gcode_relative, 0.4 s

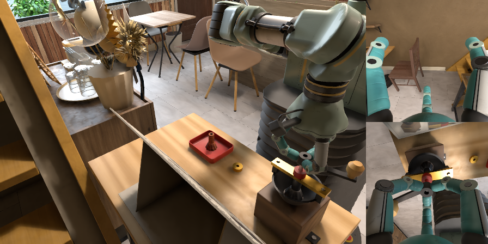R 427 155 187, 0 0 -100, -62 -79 0, 16, tips 0 -16 132, 14 8 132, -14 8 132. L 399 508 381, 99 14 -7, 15 -89 43, 142, tips 0 82 147, 71 -41 147, -71 -41 147. Base. Camera 802 324 540, -43 -70 -57, -82 56 -7

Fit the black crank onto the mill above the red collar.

T1 G91 G1 X0.3 Y0.2 Z-14.5 A0.0 B0.0 C0.0 S1.0
T1 M100 (index) 0.9 0.0 0.8
T1 M100 (middle) -0.9 -0.8 -1.4
